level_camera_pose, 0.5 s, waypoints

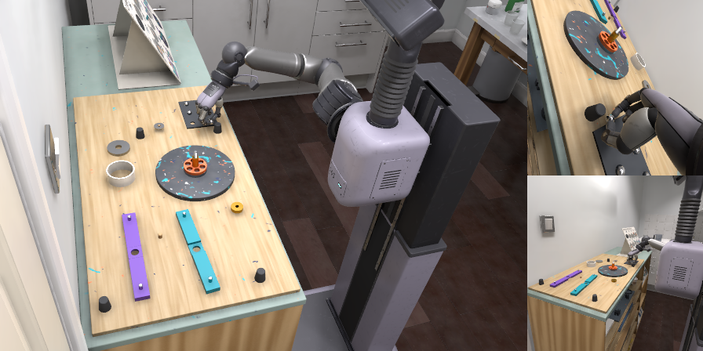R -72 870 1157, 0 100 0, -68 -1 -73, 3, tips 14 27 90, 15 48 92, 5 36 55, -8 34 49. Base. Camera 898, 6 67 74, 100 -9 0
R482717539500600500432499427003t500500500i500500500m500500500r500500500 B500500500

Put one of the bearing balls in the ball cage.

R482715537500600499432499427000t501504498i501497499m500501499r500501499
